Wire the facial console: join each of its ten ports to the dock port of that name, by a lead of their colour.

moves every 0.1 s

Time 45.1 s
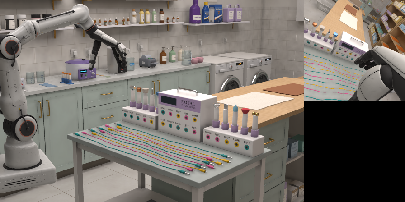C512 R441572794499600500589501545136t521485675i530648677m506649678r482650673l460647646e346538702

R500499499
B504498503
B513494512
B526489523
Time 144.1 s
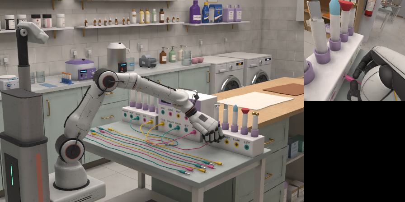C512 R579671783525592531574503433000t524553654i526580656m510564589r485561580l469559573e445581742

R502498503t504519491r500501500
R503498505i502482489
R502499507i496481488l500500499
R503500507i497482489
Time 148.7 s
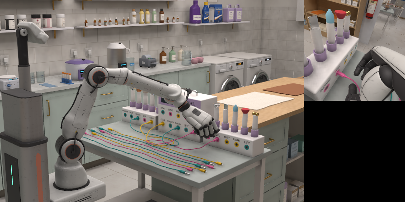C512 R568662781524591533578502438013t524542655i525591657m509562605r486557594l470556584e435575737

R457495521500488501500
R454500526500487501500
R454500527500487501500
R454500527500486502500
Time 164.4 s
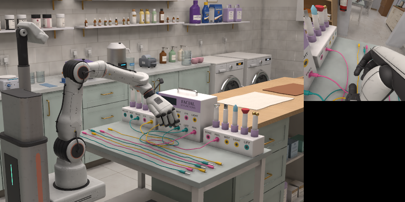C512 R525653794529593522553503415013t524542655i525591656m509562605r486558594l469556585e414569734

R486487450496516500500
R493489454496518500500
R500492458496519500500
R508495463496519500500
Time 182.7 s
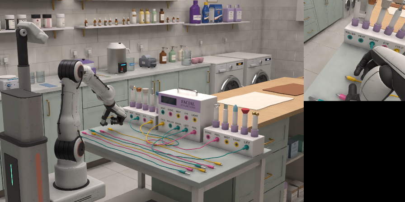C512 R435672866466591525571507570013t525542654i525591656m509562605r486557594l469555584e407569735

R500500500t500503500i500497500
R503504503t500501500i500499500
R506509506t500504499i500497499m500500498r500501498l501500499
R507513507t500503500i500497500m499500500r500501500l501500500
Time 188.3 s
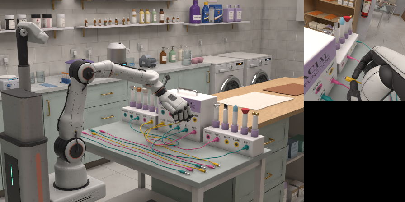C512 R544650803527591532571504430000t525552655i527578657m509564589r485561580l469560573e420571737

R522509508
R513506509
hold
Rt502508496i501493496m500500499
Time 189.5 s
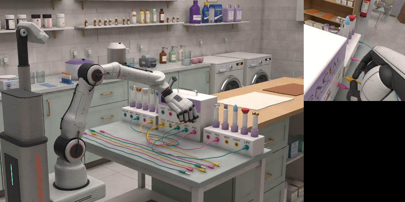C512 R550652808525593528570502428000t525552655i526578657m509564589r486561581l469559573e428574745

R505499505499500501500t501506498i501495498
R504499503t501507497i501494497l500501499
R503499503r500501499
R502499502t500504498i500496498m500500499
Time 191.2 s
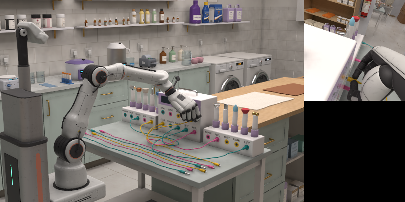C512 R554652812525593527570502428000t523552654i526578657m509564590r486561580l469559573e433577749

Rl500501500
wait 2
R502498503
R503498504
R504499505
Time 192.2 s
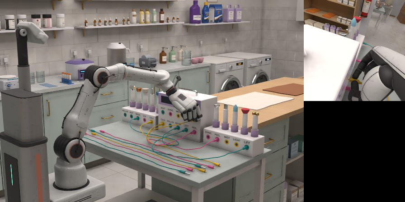C512 R555652814525593527569502428000t522553654i526578657m509564589r486561580l468560572e435578750

Rt505518491i504482489
hold
hold
R500499501t503509496i502490495
R499499500t501500500i500499500
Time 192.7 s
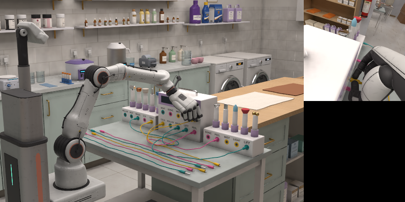C512 R556652814525593528570502428000t521553654i526578657m509564589r486561580l468560572e435578750

R499499499t500499500i500501500
Rt500498500i500502500
Rt500498500i500502500
R498500498t500497500i499503500
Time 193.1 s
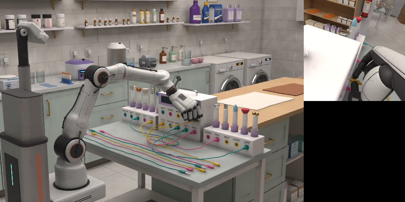C512 R556652814525593527570502428000t521551654i526581658m509564589r486561580l468560572e434578750

R491499492t501493500i499508499m500499506r500499502l501497503
R485499486t503504500i501495499m499498517r500496514l502496512
R486498485t503507500i501494499
R490500489t502507500i501494499
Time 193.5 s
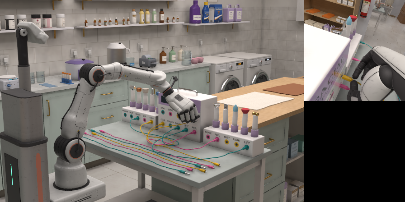C512 R551652809526593528570502428000t524552654i526579657m509561604r486557592l470555583e430575746

R494500494t500504500i500495500m500501502l500500502
hold
Rt500503500i500496500
Rt500503500i500497499
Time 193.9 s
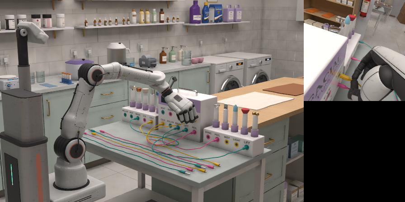C512 R550652808525593527570502428000t524556655i526576657m509561605r486557594l470555585e429574745

Rt500504500i501495498
R500499499t500499500i500499499
R502498501t501503498i501496498m500500499r500500499l500500499
R504497504t501506496i501492496m500500496r500500496l501500496
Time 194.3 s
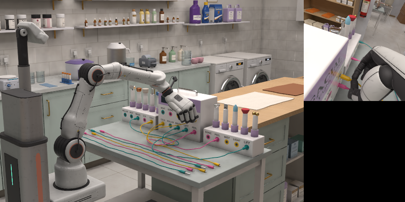C512 R550652809525593527570502428000t524556654i527575657m509562604r486557593l470555584e429575745

R505497505t502510496i502490495m500500495l501501496
R505498505t501507497i501493496m500500495r500500496l501501496
R506498507t501503499i501496498m500500495r500500496l501501496
R507498509i501497498m500500496r500501496l500501497
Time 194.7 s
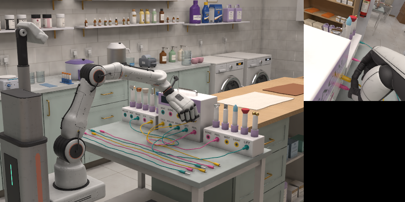C512 R552651810525593527569502428000t524558654i527574656m509562597r486557587l470557578e431576747

R506499508m500501498
Ri501495498r500502499
Rt501504498
Ri501495498m500500499r499501499l500500499
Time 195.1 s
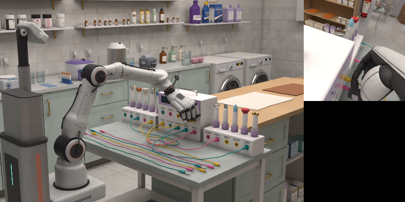C512 R553651812525593527570502428000t524557654i527574656m509563596r486559585l469557577e432576748

R500502500t501505498i501494498m500500498r499501498
R499502499t501506498m500500497l500501498
R499502497i501493497r500501498
R499502497t501507497m500501498r500501498l501501498
Rt501508496i501493496m500501498r500501497
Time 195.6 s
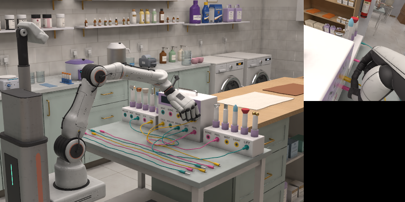C512 R553651811525593528570502428000t524557654i527573656m509563592r486560582l469559575e432576748

R500501499i501492496m500501497l500501498
R501502500r500501498
R501501500m500500498r500501498l500500499
R501500501
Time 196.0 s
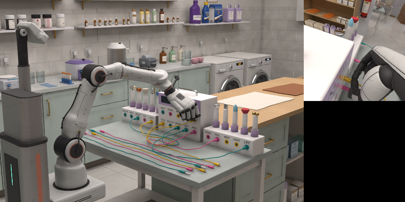C512 R553651811525593527570502428000t524557654i527573656m509564590r486561580l469559573e432576748

R501500501
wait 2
R499500499i501493496
R498500498t501504498i500498498m500500503r500499502l501499502
R498500497t501494500i499509500m500496506r500496505l501498505
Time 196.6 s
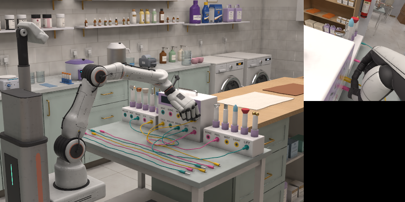C512 R553651811525593527570502428000t524557654i527573656m509564590r486560580l469559573e432576748

R498500497t500485503i498517501m499499513r500497511l500498507
R498499497t500485503i498516501m500499508r500499507l500498505
R497497497t500491501m500500504r500500504l500500502
R495490494t500497499m500500503r500500503l501500502
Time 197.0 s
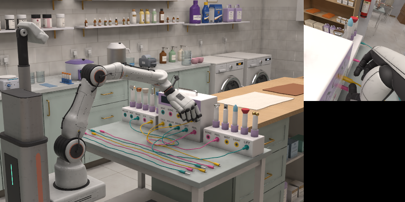C512 R552651810525593527570502428011t524543656i525590656m509561601r486558589l469556580e431576747

R493483490500501500500m500501505l501500502
R494480482499505500500m500500503r500500503l501500502
R497482474498510500500m500500502r500500502l500500502
R503492470498515500500l500500502
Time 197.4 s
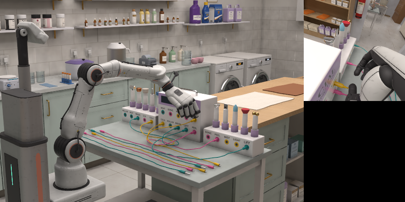C512 R550643803527593524564501423013t524542655i525592657m509561605r486557593l469556582e428574744

R509502469498518499500
R512507469497519499500l501499501
R513506468497520499500l501499501
R513504468497520499500
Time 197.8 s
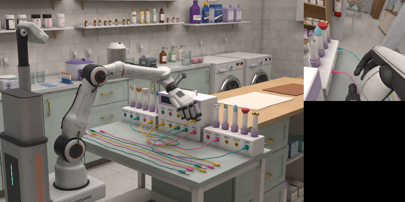C512 R555645789534593513541498409013t524542655i525592657m509561605r486557594l470556584e433576747

R513503469497519499500
R513503468497519499500
R513502468497519500500
R513502468496520500500
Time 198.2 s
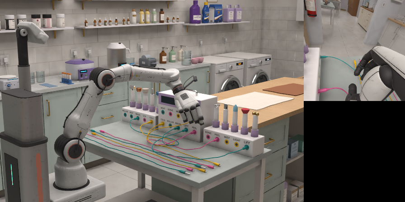C512 R561646775537593500514494401013t524542655i525592657m509561605r486557594l470555584e442581750

R513502468496520499500
R513503468497520499500
R513504468497519499500
R513507468497519499500
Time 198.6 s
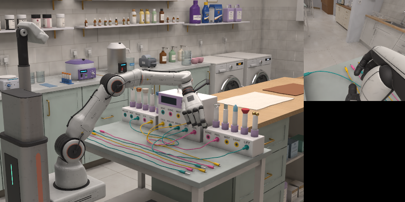C512 R566647762536593487488491401013t524542655i525592657m509561605r486557594l470555584e454589752

R513510469497520499500
R514513469497520499500
R514518468496519499500
R513526468496518499500
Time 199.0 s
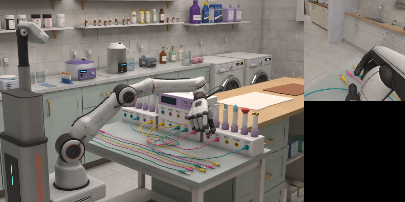C512 R572652746530591472457487411013t524542655i525592657m509561605r486557594l470555584e468603753

R513532469497518499500
R512535473498514499500
R511534479498509499500
R507526486499505499500
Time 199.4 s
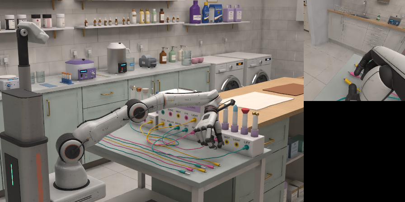C512 R577667735524590463439484422013t524542655i525592657m509561605r486557594l470555584e481622752

R504518491
R502508496
hold
hold
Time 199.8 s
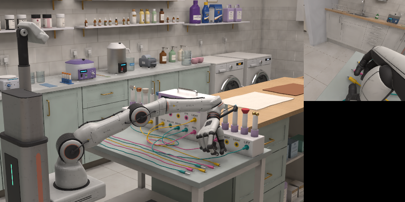C512 R579672732524590463438485423013t524542655i525592657m509561605r486557594l470555584e482625751

hold
hold
hold
R498499500
R497499500
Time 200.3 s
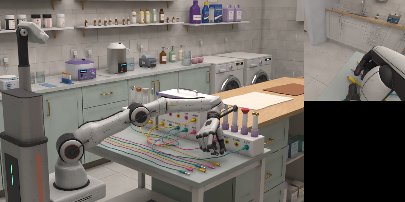C512 R579672732524590463438485423013t524542655i525592657m509561605r486557594l470555584e482625751

hold
hold
R499499500
R499500499t500503500i500497500
R496503495t500501499i500499499
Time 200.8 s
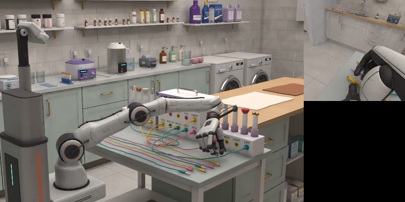C512 R578672732524590463438485423012t524542655i525591657m509561605r486557594l470555584e482624751

R493508490t500504498i500496498m500501498r500500498l500500499
R491511488t500503500i500497500m500501500r499500500l500500501
R491513489t500501500i500498500m500500499r500500499l500500499
R493513493t501504499i501495499m500500496r500501496l501501497
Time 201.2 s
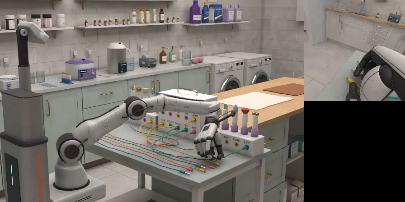C512 R575678727524589462438485423008t524546654i525588656m509562604r486557593l470555584e479616748

R496511497t500502501i500496501m500500501r500500501l501500500
R498507499t500503501i500496501l500500502
R499504499t499502501i500496501
Rt500503500i501495500
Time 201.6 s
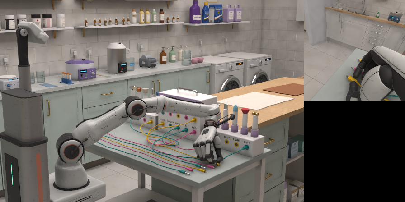C512 R575681727524589462438484423002t525549655i525583657m509562605r486557594l470556585e478615748

R499500500t500504500i501495500
Rt500504500i501495500
Rt500499500i500498500
Rt500503498i500496498m500500499r500500499l501500499
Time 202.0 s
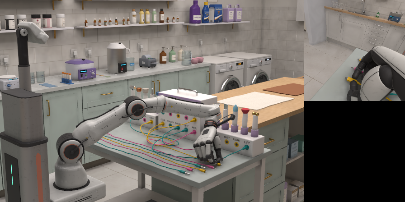C512 R575681727524590463438485423000t524551655i526579657m509562605r486557594l469556585e478615748

Rt501507497i501493496m500500496r500500496l501500496
Rt501506498i501494497m500499495
Rt501506497m500500495r500500496l501501496
Rm500500495r500500496l501501496
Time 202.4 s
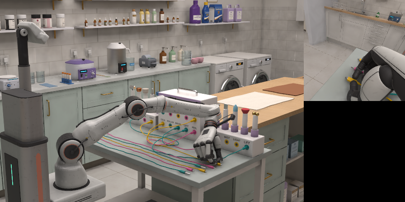C512 R575681727524590463438485423000t524551655i526578657m509562599r486557589l470556580e479615748

Rt501505498i501495498m500500496r500501496
R499498500m500500496r500501496l500501497
R498492501m500500496r500501496l500501497
R498484502500499500500m500500496r500501496l500501497
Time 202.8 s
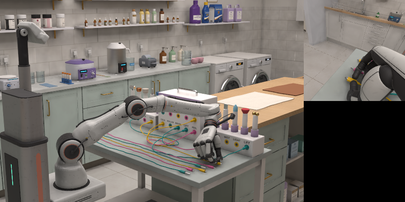C512 R575680727524590463438484423000t524551655i526578657m510562594r486558584l470558576e478615748

R499478504500495500500m500501497l500501497
R501476506500491500500m500502498r499502498
R502480508500487500500
R504486509500484500500t501506497i501494497m500501499r499502498
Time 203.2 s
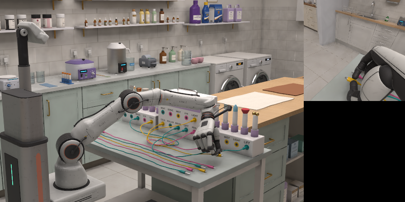C512 R576671730529590467451484414000t524551655i526578657m510564591r485560581l469559573e473607748

R505492510501482500500t501507497i501493496m500500499
R506495510501481500500t501508497i501492496l500501499
R506496510501481500500t501509496m500500499r500501499
R506497510501481500500t501510495i502491495
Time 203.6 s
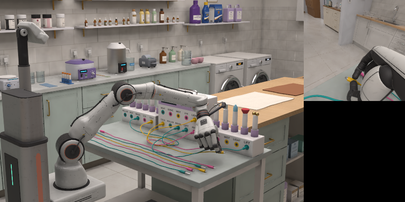C512 R580669735537590477477485404000t524551655i526578657m510564590r485561580l469560572e465597747

R506497510501480499500t501511495i502490494
R506497509501481499500
R506497509501481500500
R506497509501480500500
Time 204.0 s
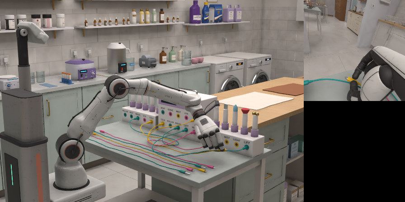C512 R583669740541590490506486401000t524551655i526578657m510564589r485561580l469560572e458589744

R506498509502481500500
R506497509502481500500
R507497509501480499500
R507497509501480499500
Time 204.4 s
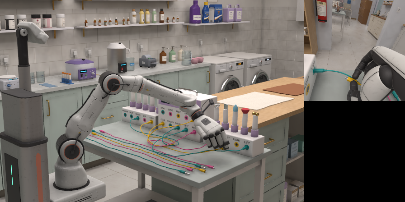C512 R587668745542590503534488407000t524551655i526578657m510564589r485561580l469560572e451584741

R507498509501481500500
R508498509501482500500
R509498510501482499500
R510500511501483499500
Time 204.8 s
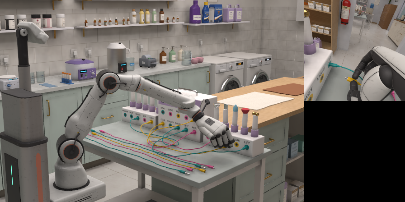C512 R590668751540591515558489419000t524551655i526578657m510564589r485561580l469560572e448581737

R513502513501485499500
R515503515501487500500
R514505515501492500500
R512505512
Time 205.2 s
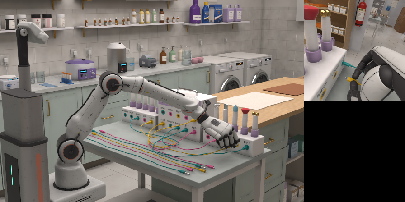C512 R597670757536590522570490429000t524551655i526578657m510564589r485561580l469560572e452583737

R507503507501499499500t502509496i502491496
Rt501506497i501494497m500501499r500501499
hold
Ri501495497m499500500
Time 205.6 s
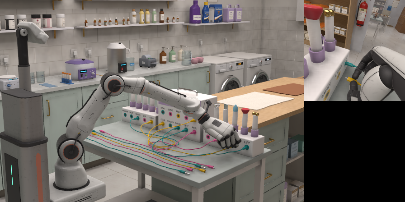C512 R598671758537590523570490429000t524551655i526578657m510565589r486562579l469560572e453585738

R500499500499500500500m500499501r500499500
R503498503497499503500l501499501
R506498506495499505500
R506498506
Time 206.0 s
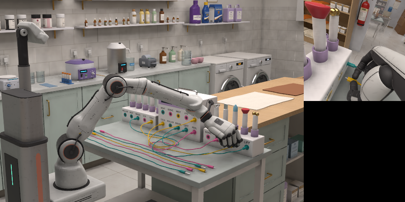C512 R600671760532593519571490430000t524551655i526578657m510564590r486560580l469559573e456587739

R505498506498500501500
R503498504i501494497
R502498503i501495498
R502499502
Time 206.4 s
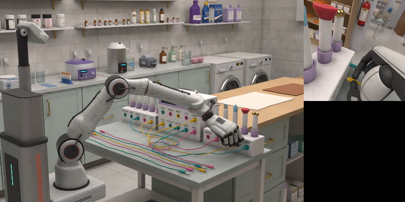C512 R601671762532593518571489431000t524551655i526578657m510564590r486560580l469559573e458589740

R503499503
R503499504m500500501
R503498504
Ri501494496
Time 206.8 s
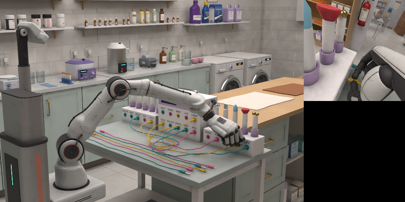C512 R603671763532593518571489430000t523551655i527578658m510564590r486560580l469559573e459590741

Rt502507497i501493496m500500499
Rt502508496i501492495r500501499
Rt502509496i501491495l500501499
R500499500t502510496
